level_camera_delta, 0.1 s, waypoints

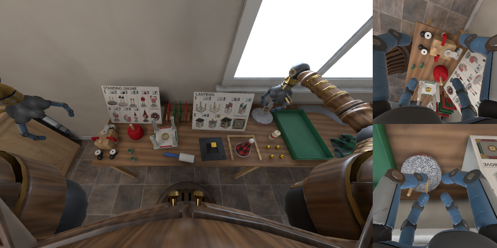R 586 676 581, 0 100 0, -69 0 72, 45, tips 0 -33 179, 33 0 179, 0 32 178, -32 0 179. L -649 526 333, 0 100 0, -89 0 45, 130, tips 0 75 179, 74 0 179, 0 -74 179, -75 0 179. Base. Head 0 57. Camera 869, 0 84 54, 100 0 0

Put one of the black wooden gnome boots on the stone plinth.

R483492487499500500501t500500499i500500500m500500500r500500500 L499500500500500500501t500500499i500500500m500500500r499500500 B500500500 E503500
